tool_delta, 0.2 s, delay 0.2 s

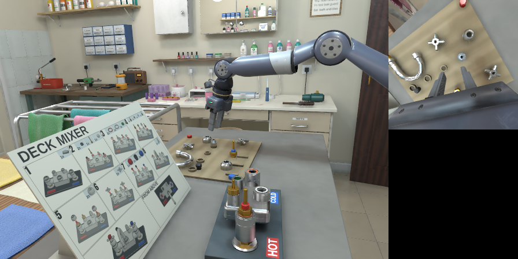R 66 305 1070, -19 97 15, 62 0 79, 39. Base. Camera 416, -1 28 96, 100 4 0

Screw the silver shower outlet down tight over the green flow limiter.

R517535551503503487500 B500500500
